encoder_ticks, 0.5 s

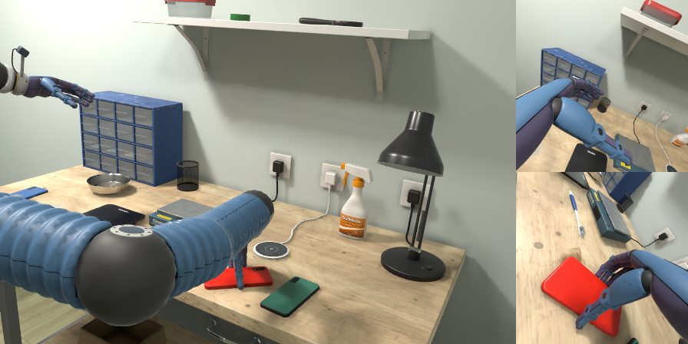R joints 92 87 -102 104 109 -45 -37, 608 -586 15, 2 2 -100, 74 67 3, 76, tips 13 -16 142, 23 74 142, 6 75 142, -10 72 137. L joints 85 37 -66 134 -148 87 -35, 618 -35 370, 50 -76 -42, -84 -55 0, 116, tips 15 27 139, 23 -111 142, 6 -111 142, -11 -111 137. Torso joints 390. Camera -272 -1146 611, 82 48 -30, 52 -85 5
3099,3041,883,3230,3292,1533,1632,76,13,-16,142,23,74,142,6,75,142,-10,72,137,3016,2473,1293,3577,360,3040,1647,116,15,27,139,23,-111,142,6,-111,142,-11,-111,137,390

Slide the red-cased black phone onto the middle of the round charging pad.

3092,3043,887,3258,3097,1593,1948,61,17,17,149,21,59,138,5,65,139,-10,69,137,3016,2473,1293,3577,360,3040,1647,116,15,27,139,23,-111,142,6,-111,142,-11,-111,137,390
